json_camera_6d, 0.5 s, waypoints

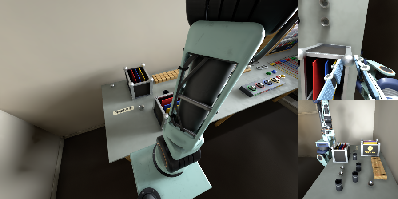R 305 14 594, 1 61 79, 66 59 -46, 35. Base. Head -20 52. Camera 698, 0 -62 -79
{"arm": {"position": [0.305, 0.014, 0.594], "rotation": [0.749, -0.526, 0.403, 0.662, 0.589, -0.464], "gripper": 0.035}, "base": [0.000, 0.000, 0.000], "head": [-0.348, 0.908]}

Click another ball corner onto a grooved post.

{"arm": {"position": [0.302, 0.027, 0.607], "rotation": [0.749, -0.525, 0.405, 0.663, 0.589, -0.463], "gripper": 0.000}, "base": [0.000, 0.000, 0.000], "head": [-0.347, 0.908]}
